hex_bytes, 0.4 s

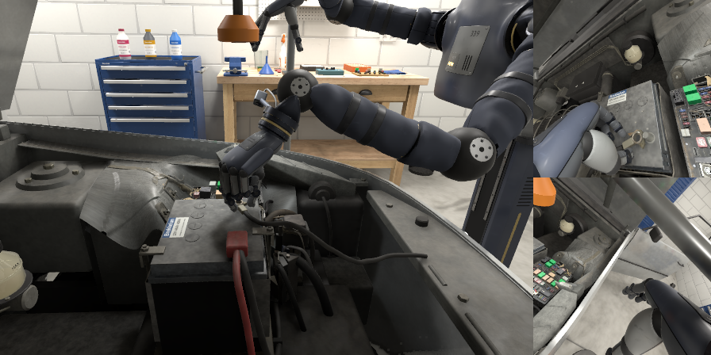R 29 39 931, 0 100 0, -100 0 -5, 96, tips 15 -12 123, 21 106 124, 4 106 125, -13 107 122, -28 104 102. L -41 290 535, 1 100 -1, 87 0 50, 9, tips 15 -29 124, 15 -64 125, 6 -44 74, -10 -40 66, -21 -39 60. Camera 1173, 1 41 91, 100 -1 0

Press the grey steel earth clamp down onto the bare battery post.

80080080080080080000080080080080080080080080080080080080080080080080080386E800800800E64800800800800800800800800800800800800800800800
